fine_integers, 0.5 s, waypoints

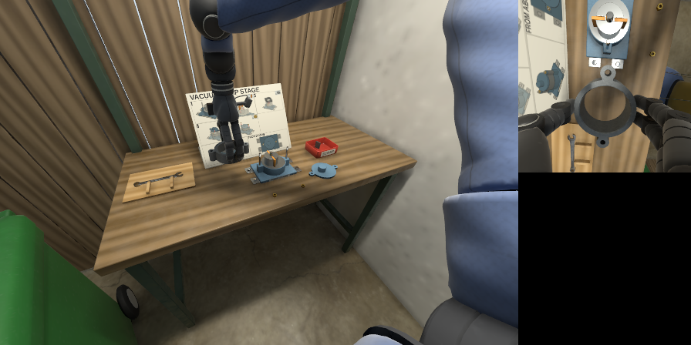R 677 -39 150, 0 1 -100, -98 -18 0, 90, tips 0 -57 177, 15 55 178, -15 56 178. Base. Head -13 39. Camera 140 -21 473, 76 -17 -63, -22 -98 0
67680,-3883,15003,-24021,20114,125,8982,0,-5687,17668,1517,5539,17825,-1517,5551,17825,0,0,0,-2229,6799

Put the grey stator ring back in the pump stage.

70771,-20758,15200,-24029,20155,141,7481,0,-3342,17388,1517,3557,17631,-1517,3494,17629,-2,2,0,-2224,6798
